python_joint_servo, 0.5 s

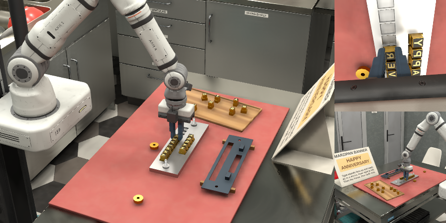R joints -16 37 114 -1 28 105, 525 133 920, 1 -1 -100, 100 4 1, 15. Torso joints 587. Base. Camera 1153 -1273 1982, -36 77 -53, 91 41 -2
arm.servo_j([-0.282, 0.654, 1.994, -0.017, 0.488, 1.829])
arm.gripper.move(0.015)
torso.move(0.587)
base.move(0.000, 0.000, 0.000)

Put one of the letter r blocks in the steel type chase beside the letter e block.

arm.servo_j([-0.282, 0.657, 1.994, -0.018, 0.485, 1.830])
arm.gripper.move(0.030)
